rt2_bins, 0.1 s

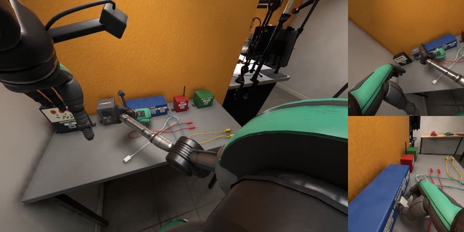R 627 -283 48, 58 -24 -78, -38 -92 -1, 7, tips 17 31 124, 16 61 125, 7 45 63, -10 43 56, -22 42 51. L 363 -32 362, 0 0 -100, -100 0 0, 96, tips 15 12 123, 21 -106 124, 4 -106 125, -13 -107 122, -28 -104 102. Base. Head -39 39. Camera 88 -54 549, 57 -49 -67, -63 -78 3

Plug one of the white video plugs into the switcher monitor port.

0 129 128 128 129 131 127 255 128 128 128 128 128 128 128 128 128 128 128 128 128 128 128 128 128 128 128 128 128 0 128 128 128 128 128 128 128 128 128 128 128 128 128 128 128 128 128 128 128 128
